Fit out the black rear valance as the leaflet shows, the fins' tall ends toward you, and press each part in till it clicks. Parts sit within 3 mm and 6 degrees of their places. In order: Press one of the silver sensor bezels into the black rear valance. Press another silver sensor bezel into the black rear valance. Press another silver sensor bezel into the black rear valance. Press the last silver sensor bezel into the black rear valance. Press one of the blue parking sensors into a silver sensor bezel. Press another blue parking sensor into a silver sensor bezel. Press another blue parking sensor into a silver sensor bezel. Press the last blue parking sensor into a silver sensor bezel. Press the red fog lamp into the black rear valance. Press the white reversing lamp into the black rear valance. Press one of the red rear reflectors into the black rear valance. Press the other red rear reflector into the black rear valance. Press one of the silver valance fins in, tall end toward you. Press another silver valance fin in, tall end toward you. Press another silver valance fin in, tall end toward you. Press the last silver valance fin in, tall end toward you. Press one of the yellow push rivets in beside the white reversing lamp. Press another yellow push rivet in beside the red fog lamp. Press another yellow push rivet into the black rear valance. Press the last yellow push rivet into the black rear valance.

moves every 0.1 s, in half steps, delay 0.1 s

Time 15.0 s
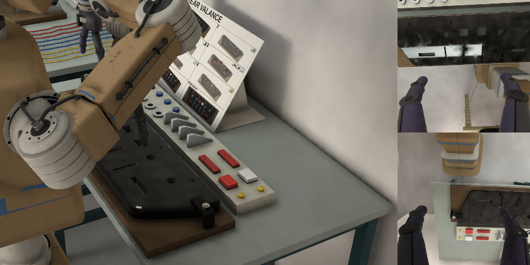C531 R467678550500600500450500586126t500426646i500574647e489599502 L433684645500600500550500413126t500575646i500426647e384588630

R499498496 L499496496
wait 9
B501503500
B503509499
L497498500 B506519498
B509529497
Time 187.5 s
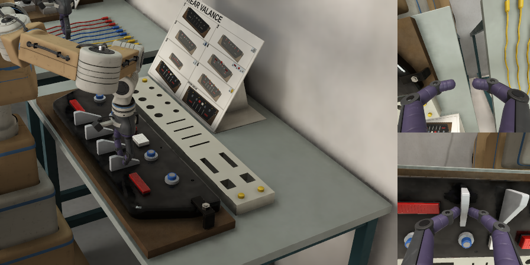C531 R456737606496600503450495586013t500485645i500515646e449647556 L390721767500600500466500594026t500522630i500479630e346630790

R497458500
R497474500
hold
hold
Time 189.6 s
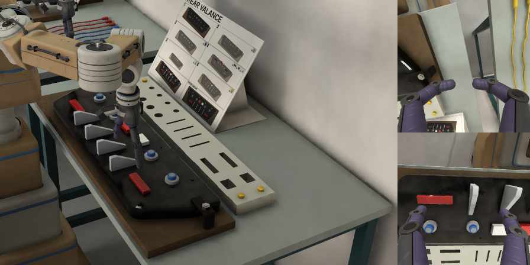C531 R461728599497600503450496586126t500425646i500573647e453644547 L395721761500600500466500594026t500522630i500479630e352630783

B509439500
B510434500
B510434500
B509436500
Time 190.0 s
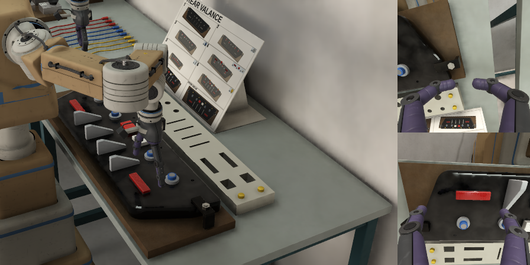C531 R477728580497600503450496586126t500425646i500573647e469644528 L410721741500600500466500594026t500522630i500479630e367630764

B508442500
B507450501
B506460501
B504472500
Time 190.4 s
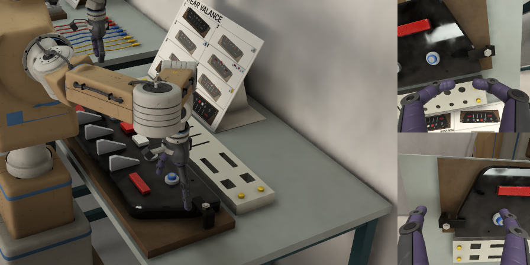C531 R493728559496600503450495586126t500425646i500573647e484644509 L426721721500600501466499594026t500522630i500479630e382630745

B502484500
hold
hold
hold
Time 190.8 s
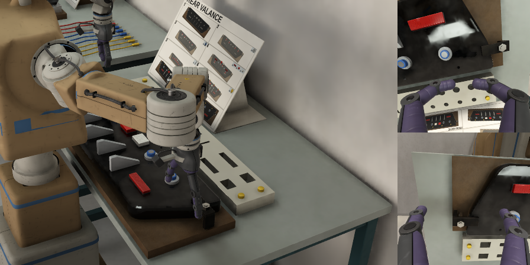C531 R497728554496600503450495586126t500425646i500573647e490644503 L430721715500600500466500594026t500522630i500479630e386631738

hold
Rt500501500i500499500 L500498497
R505500504t500512500i500488500 L502500503
R511502512 L504504509
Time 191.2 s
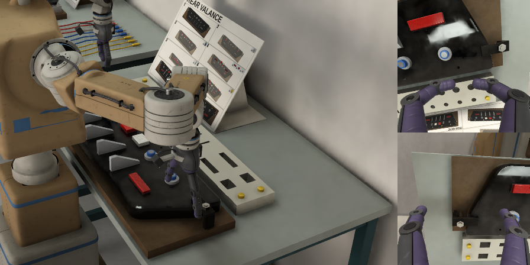C531 R497728554496600503450495586126t500426646i500572647e490644503 L430721715500600500466500594026t500522630i500479630e387631738

R521506519500498500500t500510499i500490499 L508510514
R528508524t500507499i500490499 L513512518
R533510528499496498500t500506500i500489500 L517516523
R538512532500496497500t500506500i500488500 L519518526
